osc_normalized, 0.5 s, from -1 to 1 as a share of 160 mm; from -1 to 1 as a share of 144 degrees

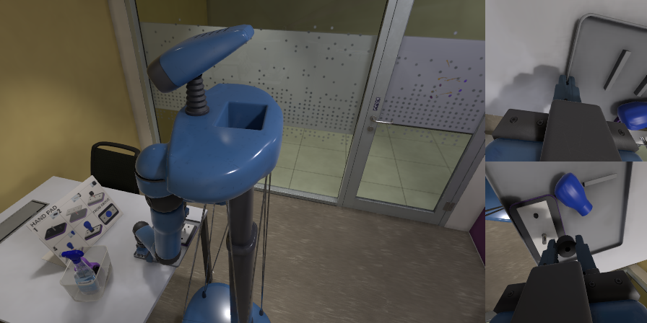R 278 -233 94, 20 -3 -98, 97 -14 20, 33. L 370 -31 19, 0 0 -100, -9 -100 0, 3. Base. Camera -252 834 1281, 13 -82 -56, -99 -16 0

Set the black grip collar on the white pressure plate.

[0.000, 0.000, 0.000, 0.000, 0.000, 0.000, 0.43, 0.238, -0.068, 0.000, 0.000, 0.000, -0.021, 0.93, 0.000, 0.000, 0.000]
